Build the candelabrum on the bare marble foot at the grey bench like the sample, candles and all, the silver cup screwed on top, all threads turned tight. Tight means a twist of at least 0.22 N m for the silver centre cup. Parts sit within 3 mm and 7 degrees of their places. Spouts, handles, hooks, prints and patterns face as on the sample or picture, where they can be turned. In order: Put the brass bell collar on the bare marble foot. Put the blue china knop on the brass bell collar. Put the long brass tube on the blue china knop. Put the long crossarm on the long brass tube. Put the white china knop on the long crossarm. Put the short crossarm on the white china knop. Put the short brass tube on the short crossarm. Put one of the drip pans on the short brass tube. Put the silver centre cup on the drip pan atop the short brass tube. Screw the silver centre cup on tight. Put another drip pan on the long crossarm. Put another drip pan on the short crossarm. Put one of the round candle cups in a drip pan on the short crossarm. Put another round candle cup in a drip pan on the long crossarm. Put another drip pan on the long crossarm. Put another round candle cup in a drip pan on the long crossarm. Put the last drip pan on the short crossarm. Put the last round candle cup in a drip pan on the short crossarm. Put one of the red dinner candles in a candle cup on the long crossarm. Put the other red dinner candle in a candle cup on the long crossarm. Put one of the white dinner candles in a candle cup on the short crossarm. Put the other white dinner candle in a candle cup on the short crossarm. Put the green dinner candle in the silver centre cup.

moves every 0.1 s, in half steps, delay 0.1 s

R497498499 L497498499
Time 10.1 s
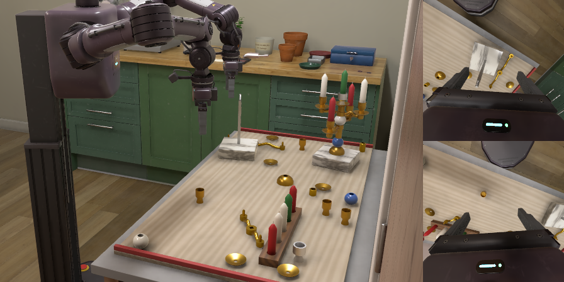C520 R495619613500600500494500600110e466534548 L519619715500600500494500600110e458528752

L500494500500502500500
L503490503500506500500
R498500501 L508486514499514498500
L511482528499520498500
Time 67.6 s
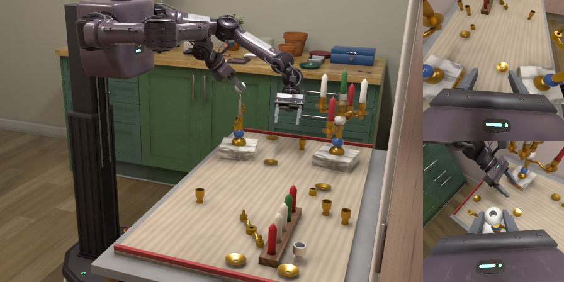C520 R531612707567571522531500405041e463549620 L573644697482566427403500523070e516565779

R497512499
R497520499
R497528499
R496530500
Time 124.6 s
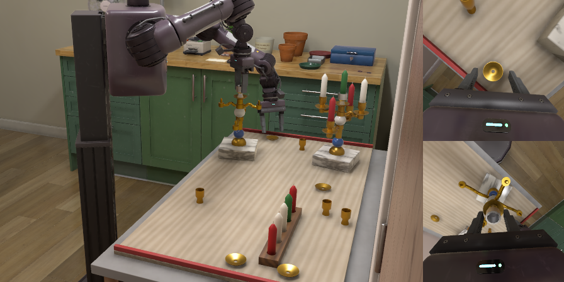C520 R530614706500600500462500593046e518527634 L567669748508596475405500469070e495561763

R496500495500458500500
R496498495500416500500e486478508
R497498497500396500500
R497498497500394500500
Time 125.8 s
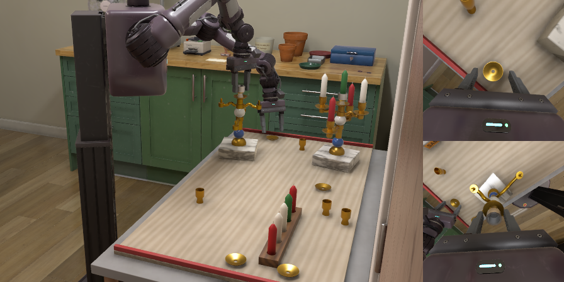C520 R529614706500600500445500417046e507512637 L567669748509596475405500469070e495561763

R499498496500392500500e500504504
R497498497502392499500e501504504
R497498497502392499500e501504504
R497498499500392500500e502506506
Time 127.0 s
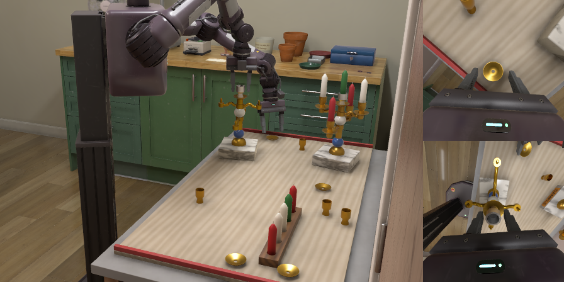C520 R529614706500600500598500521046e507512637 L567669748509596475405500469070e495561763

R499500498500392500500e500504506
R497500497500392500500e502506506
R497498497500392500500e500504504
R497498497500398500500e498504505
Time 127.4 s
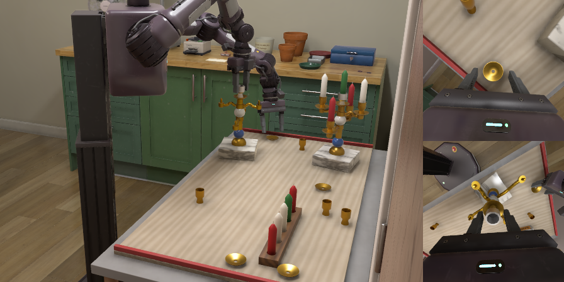C520 R529614706500600500551500586046e507512637 L567669748508596475405500469070e495561763

R499498496500434500500
R499498498500474500500
hold
R499498496500500500477
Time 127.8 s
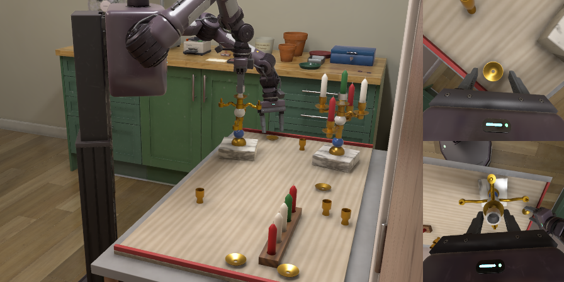C520 R530614706500600500513500599046e507512637 L567669748508596475405500469070e495561764

hold
hold
hold
hold
hold
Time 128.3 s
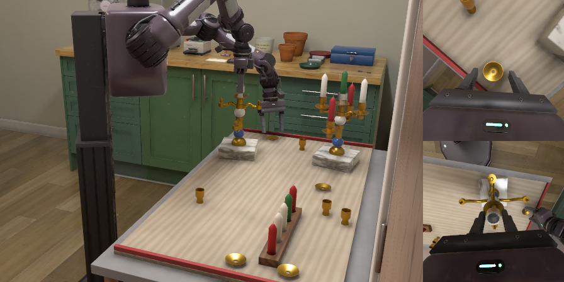C520 R530614706500600500513500599033e507512637 L567669748508596475405500469070e495561764

hold
hold
R497498499500506500500
R497498499500542500500
R497500499500584500500
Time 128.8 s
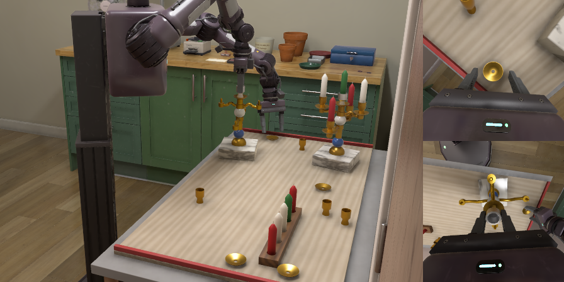C520 R530614706500600500535500594033e507513637 L567669748508596475405500469070e495561763

R497498499500604500500
R497498499500608500500
R497498499500608500500
R497498499500608500500
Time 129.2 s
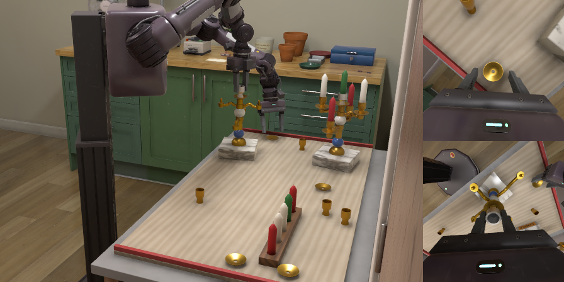C520 R529614706500600499588500548033e513519635 L567669748508596475405500469070e495561763

R498498501502608499500
R498498501502608499500
R498498501502608499500e511520502
R500498500502608499500e507512502
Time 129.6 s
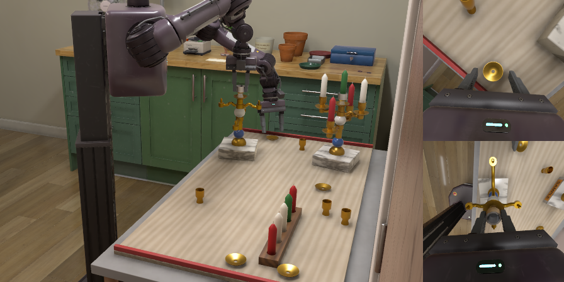C520 R529614706500600499595500469033e517524634 L567669748508596475405500469070e495561764

R500498500502608499500e503508503
R500500500502608499500e497498503
R500498500502608499500
R500498500500610500500e501506504
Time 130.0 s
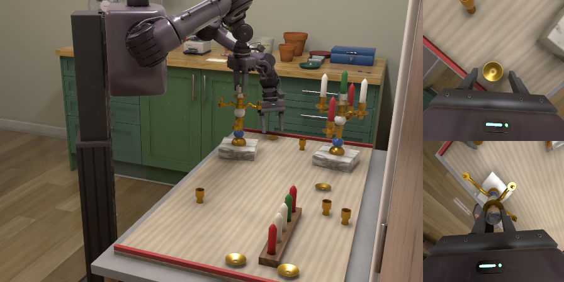C520 R529614706500600500542500409033e517525634 L567669748509596475405500469070e495561763

R500498500500610500500e496496506
R500498500499608498500e497500503
R501498497499608498500e498502505
R501498497499608498500e496498506
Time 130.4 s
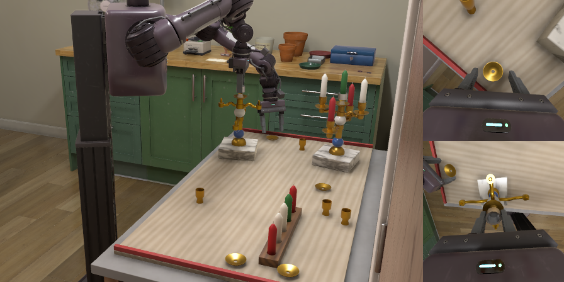C520 R529614706499600500462500407033e517525634 L567669748508596475405500469070e495561763

R501498497499608498500e498502507
R501498497499608498500e498504507
R499498498500608500500e498504507
R499500498500608500500e498502507
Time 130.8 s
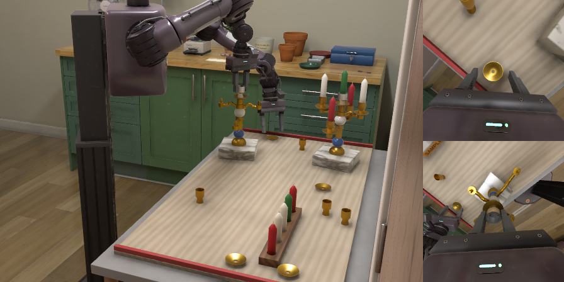C520 R529614706500600500407500464033e517525634 L567669748508596475405500469070e495561763

R499500498500608500500e497500508
R499500496500608500500e498502507
R499498496500608500500e500508506
R499498496500608500500e500506506
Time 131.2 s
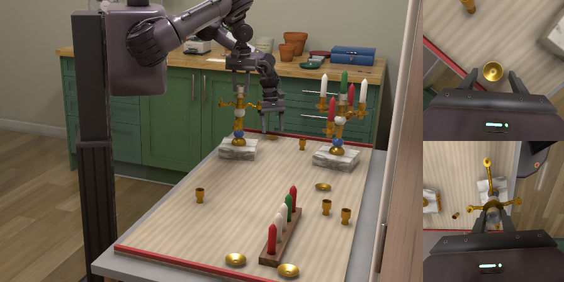C520 R529614706500600500410500544033e517525634 L567669748508596475405500469070e495561763

R499498496500608500500e502510506
R499498496500604500500
R497498499500568500500
hold
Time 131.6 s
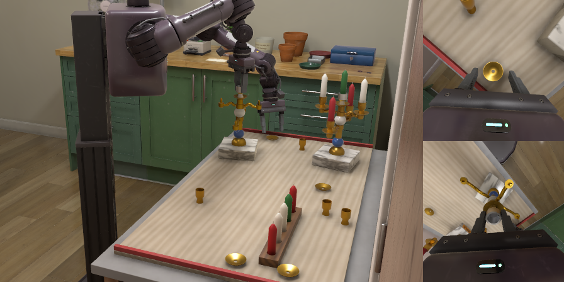C520 R530614706500600500459500591033e519528634 L567669748508596475405500469070e495561764

R497498499500504500500
hold
R497498499500500500513
hold
hold
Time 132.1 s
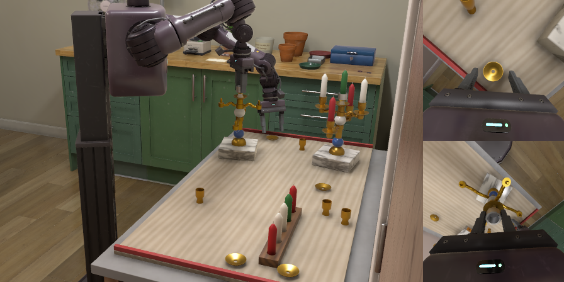C520 R530614706500600500461500592033e519528634 L567669748508596475405500469070e495561764

hold
hold
R498500494
R498500494500494500500
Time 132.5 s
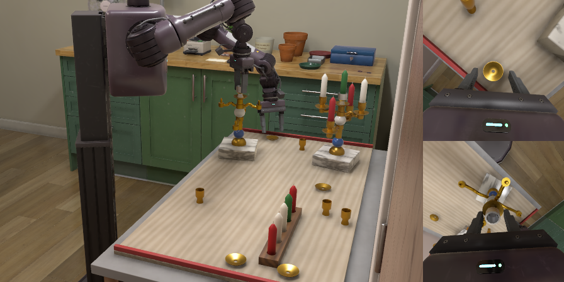C520 R529614706500600500461500592046e519528634 L567669748508596475405500469070e495561764

R499500496500458500500e492488507
R497498497500416500500
R497498497500396500500
R497498497500394500500e480474510
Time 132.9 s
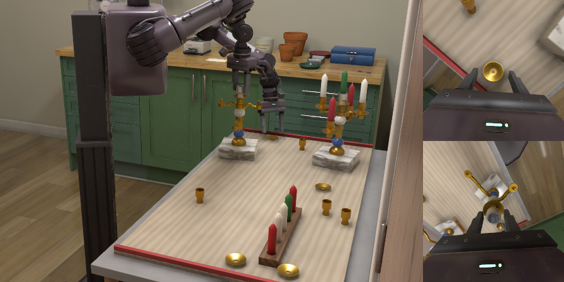C520 R529614706500600500414500551046e517524634 L567669748508596475405500469070e495561763

R499498496500392500500
R499498496500392500500
R499498496500392500500e476472511
R499498498500392500500
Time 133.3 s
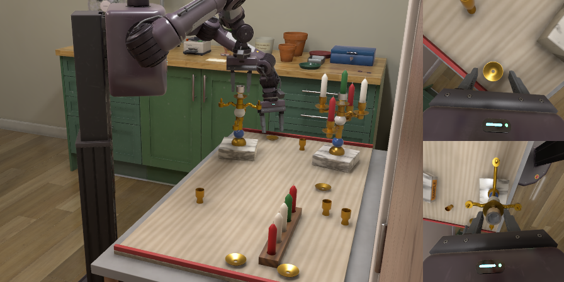C520 R530614706500600500402500482046e512517636 L567669748508596475405500469070e495561764

R497498497500392500500
R497498497500394500500
R499498496500394500500
R499500496502392499500e493496505
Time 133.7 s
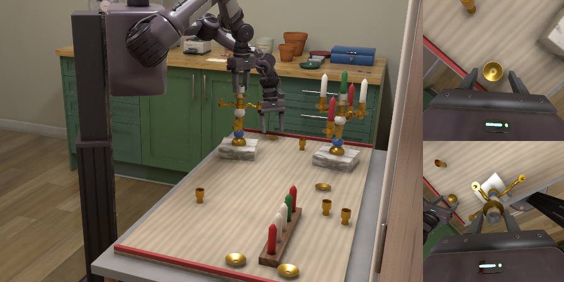C520 R530614706500600499446499416046e507512638 L567669748508596475405500469070e495561763

R497500497503392501500e506508500
R499498496500392500500e505508502
R499498498500392500500e502506506
R497498499500392500500e504506505
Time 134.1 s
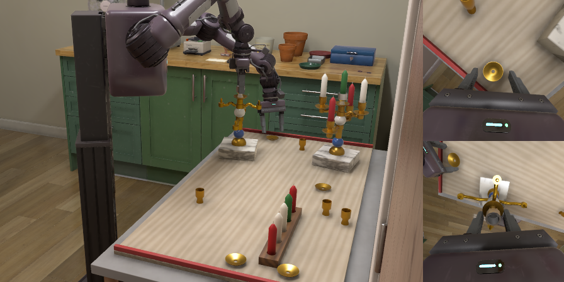C520 R530614706500600500525500403046e507512637 L567669748508596475405500469070e495561763

R497498499500392500500e501504504
R497498497500392500500e500504504
R499498496500392500500e500504504
R499498496500392500500e501504504
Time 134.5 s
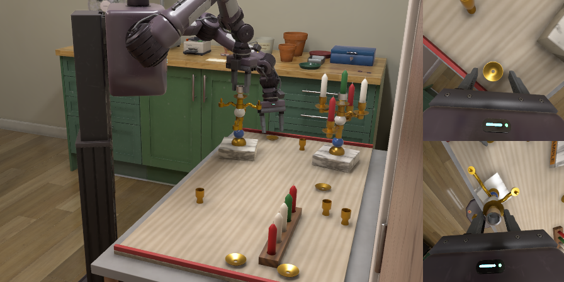C520 R530614706500600500593500462046e507512637 L567669748508596475405500469070e495561763

R499500496500392500500e503506503
R497500497501392502500e501504504
R497498499501392502500e501506504
R497498499502392499500e500504504
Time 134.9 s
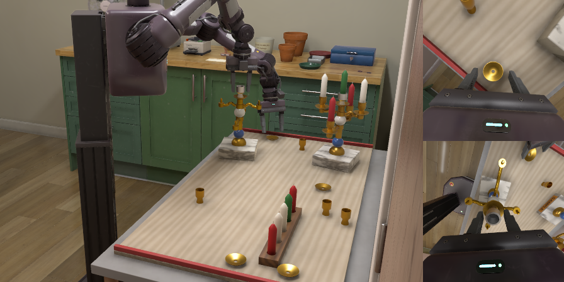C520 R529614706500600500595501532046e508513637 L567669748508596475405500469070e495561763

R497498497502392499500e500504504
R499498496500394500500e500504504
R499498496500394500500e500504506
R499498496500396500500e504506505
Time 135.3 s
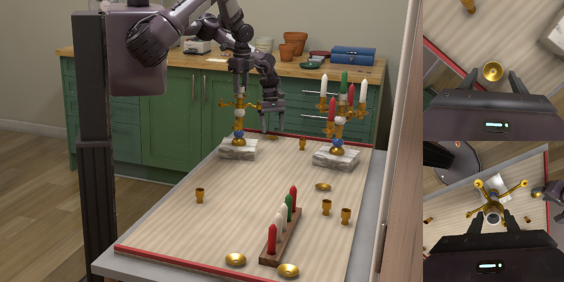C520 R529614706500600500532500595046e507512637 L567669748509596475405500469070e495561763

R497498497500432500500
R497500499500476500500
hold
R499498496500500500477
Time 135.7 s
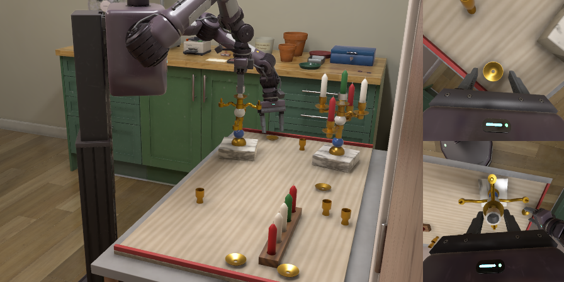C520 R529614706500600500512500599046e507512637 L567669748508596475405500469070e495561763

R499498496
hold
hold
hold
hold
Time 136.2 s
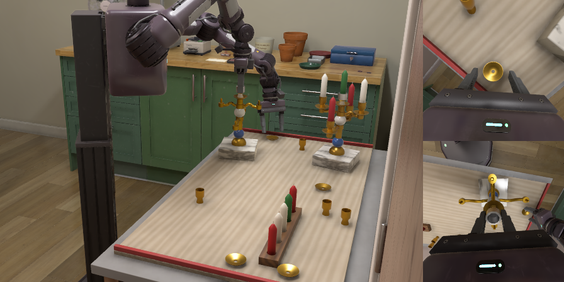C520 R530614706500600500512500599033e507512637 L567669748508596475405500469070e495561763

R497498499500506500500
R497500499500542500500
R497500499500584500500
R497500499500604500500
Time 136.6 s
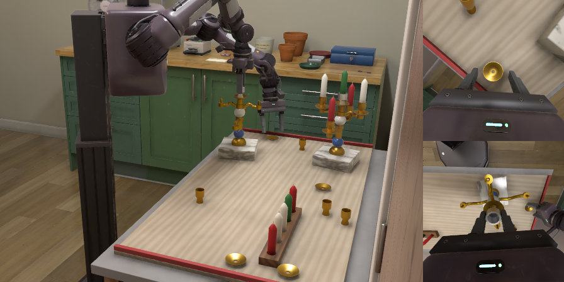C520 R530614706500600500542500591033e509515637 L567669748508596475405500469070e495561763

R497500499500608500500
R497500499500610500500
R497500499500610500500
R498500501502610499500
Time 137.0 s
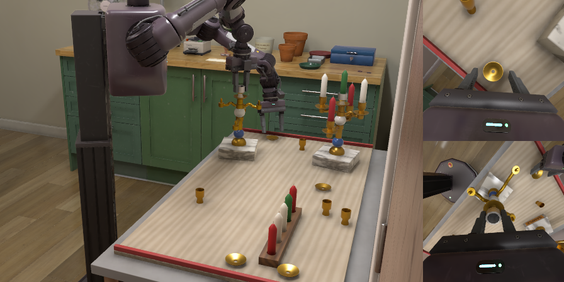C520 R529614706500600499595500531033e515521635 L567669748508596475405500469070e495561763

R498500501502610499500
R498500501502610499500e511522500
R498500501502610499500e501506502
R500500500500608500500e500504504
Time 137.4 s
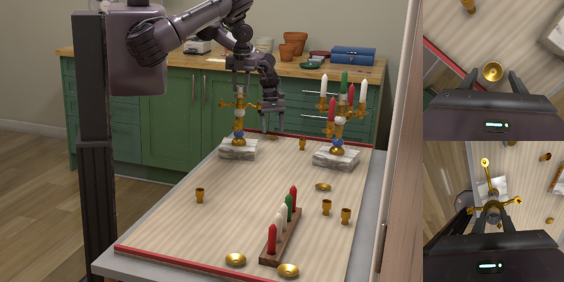C520 R529614706500600500587500451033e517525634 L567669748508596475405500469070e495561763

R500500500500610500500e501504502
R500500500500610500500e499500503
R500500500499610498500e501506502
R500500500499610498500e501506502
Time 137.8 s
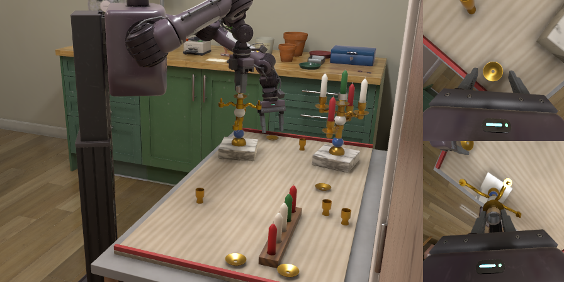C520 R529614706499600500524500403033e517525634 L567669748509596475405500469070e495561763

R499500498499610498500e497498503
R499500498499610498500e500502504
R499500498499610498500e500504504
R499500498500610500500e496500506
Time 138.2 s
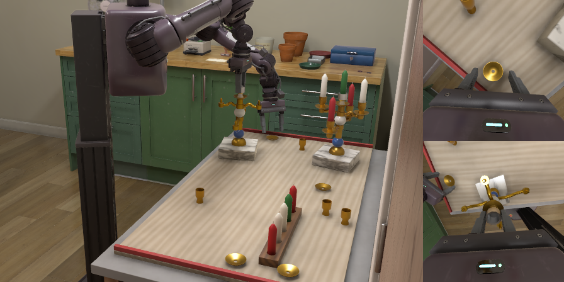C520 R529614706500600500444500417033e517525634 L567669748508596475405500469070e495561763

R499500498500610500500e498504507
R499500498500608500500e500504506
R499498498500608500500e498500505
R499498498500608500500e500504504
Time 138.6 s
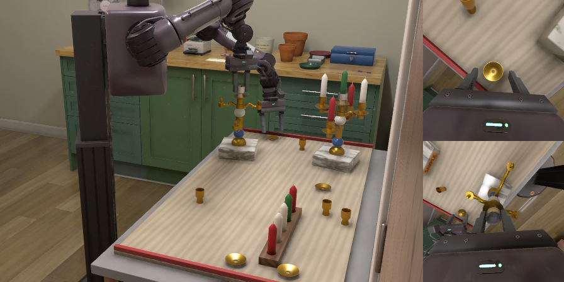C520 R529614706500600500401500485033e517525634 L567669748508596475405500469070e495561763

R499498496500608500500e500506506
R499500496500608500500e498500505
R499500496500610500500e500506506
R497500497500610500500
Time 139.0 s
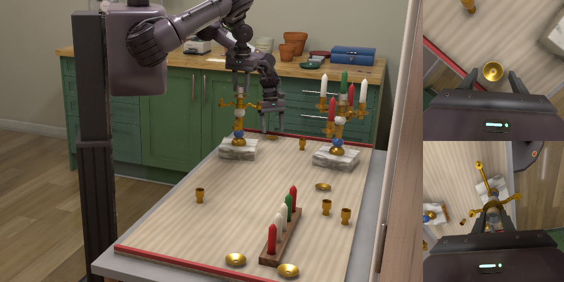C520 R529614706500600500429500570033e517525634 L567669748509596475405500469070e495561763

R497500497500604500500
R497498497500566500500
R497498499500524500500
hold
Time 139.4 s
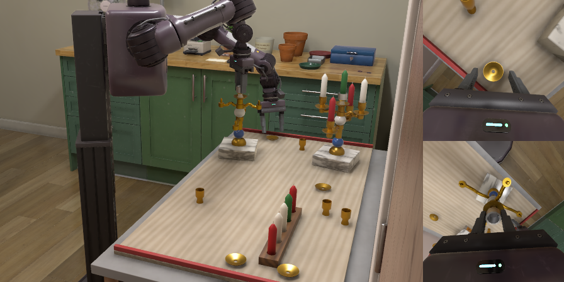C520 R530614706500600500462500593033e519529634 L567669748508596475405500469070e495561764

hold
R497498497500500500513
hold
hold
hold
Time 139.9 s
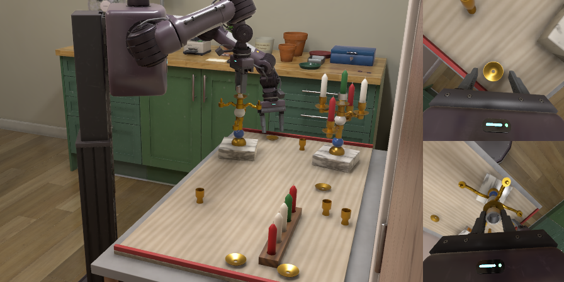C520 R529614706500600500462500593040e519529634 L567669748508596475405500469070e495561764

hold
hold
R499500498500496500500
R499500498500460500500e492488507
R499498496500416500500
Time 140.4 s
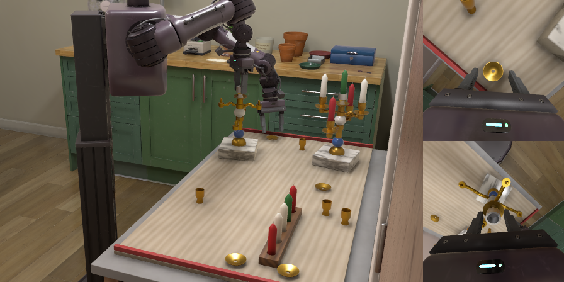C520 R529615706500600500457500590046e519528634 L567669748508596475405500469070e495561763

R497498497500396500500
R497500497500394500500e482474509
R497498497500394500500
R499498496500394500500
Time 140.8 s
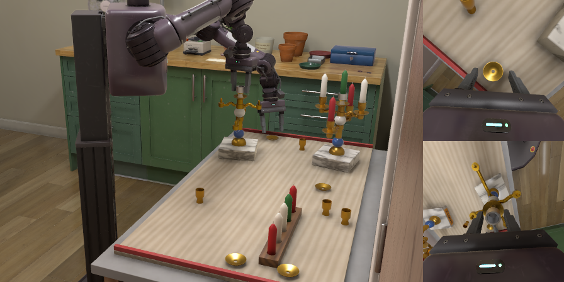C520 R529615706500600500406500535046e515522635 L567669748508596475405500469070e495561763

R499498496500394500500e478474511
R499498496500392500500
R497498497500392500500
R497498497500394500500e475476512
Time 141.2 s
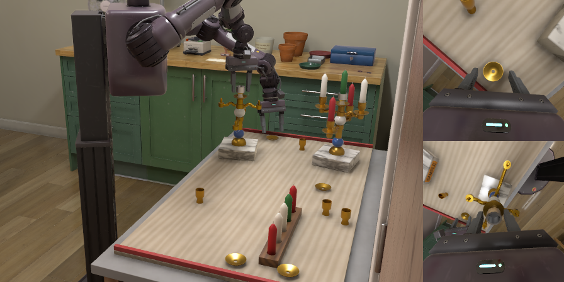C520 R529614706500600500410500456046e511516636 L567669748508596475405500469070e495561763

R499498496500394500500
R499498498500394500500e488492507
R499498498501394502500e500502504
R497500497501394502500e503506503
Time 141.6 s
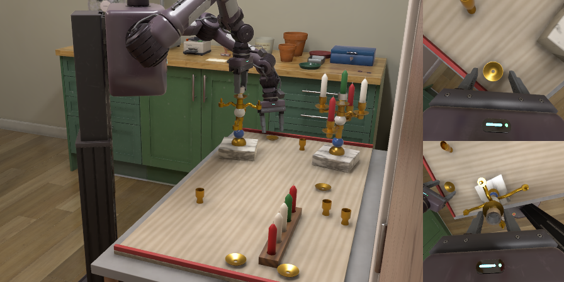C520 R529614706500600499470499405046e507512637 L567669748509596475405500469070e495561763

R497500497502392499500e503506501
R497500497502392499500e501504502
R499496498500394500500e501504504
R499498498500400500500e500504506
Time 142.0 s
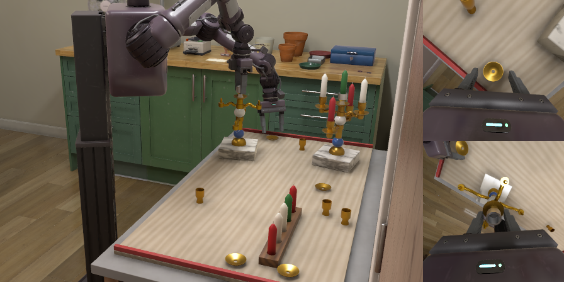C520 R529614706500600500558500418046e507512637 L567669748509596475405500469070e495561763

R497500497500434500500
R497498497500474500500
hold
R499498496502502499477
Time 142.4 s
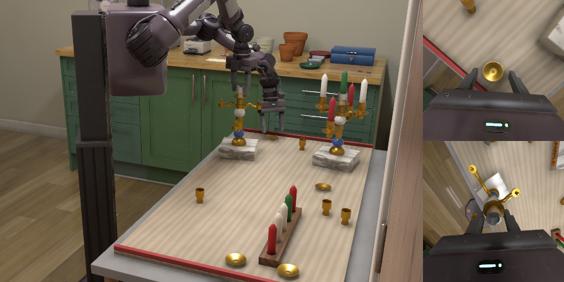C520 R529614706500600500580500439046e507512638 L567669748508596475405500469070e495561763

hold
R499500496500500500500
hold
hold
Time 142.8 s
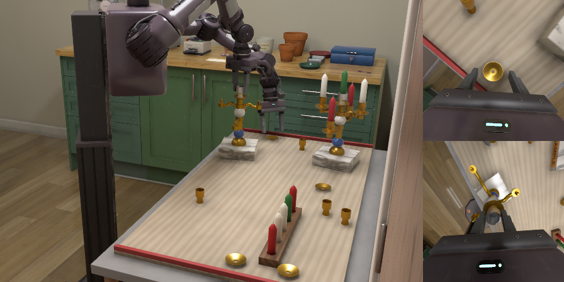C520 R529614706500600500579500439033e507512637 L567669748508596475405500469070e495561763

hold
R497500499500506500500
R497500499500538500500
R497500499500576500500
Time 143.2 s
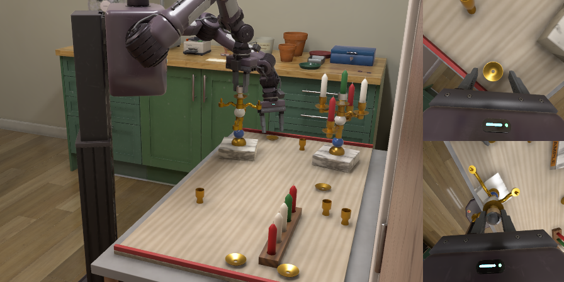C520 R529614706500600500571500430033e508513637 L567669748508596475405500469070e495561763

R497500499500596500500
R497500499500600500500
R497500499500600500500
R497500499500600500500
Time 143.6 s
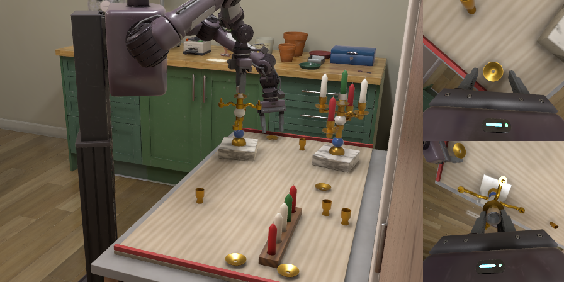C520 R529614706500600500496500400033e513519635 L567669748508596475405500469070e495561763

R497500499500600500500e517528500
R497500499500600500500
R497500499500600500500
R497500499500600500500e507516502
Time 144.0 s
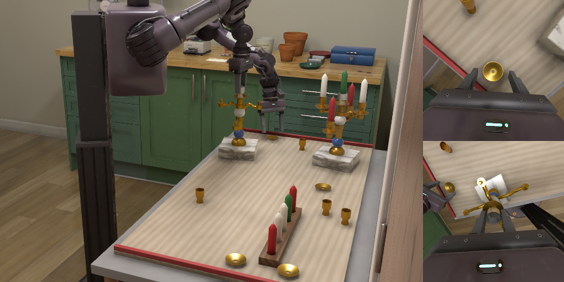C520 R529615706500600500428500430033e517525635 L567669748508596475405500469070e495561763

R497500499500600500500e501506502
R497500499500600500500e499502503
R497500499500598500500e499502503
R497500499500598500500e501504502
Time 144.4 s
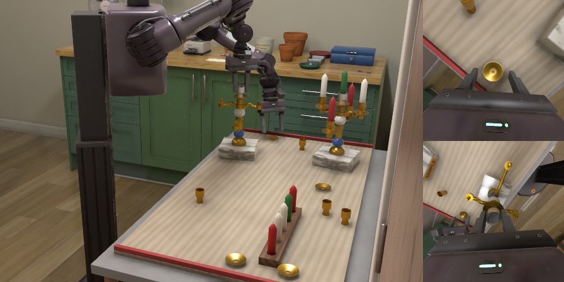C520 R529615706500600500401500489033e517525635 L567669748508596475405500469070e495561763

R497500499500600500500e499502503
R497500499500596500500
R497500499500562500500e503510501
R497498499502524499500
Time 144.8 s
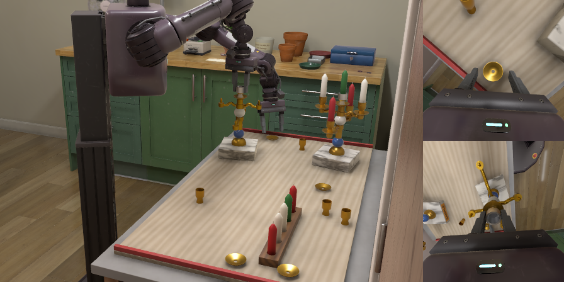C520 R529615706500600500414500550033e517526635 L567669748508596475405500469070e495561763

hold
R497498497500500500500
hold
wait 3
R497498497500522500500e496496506
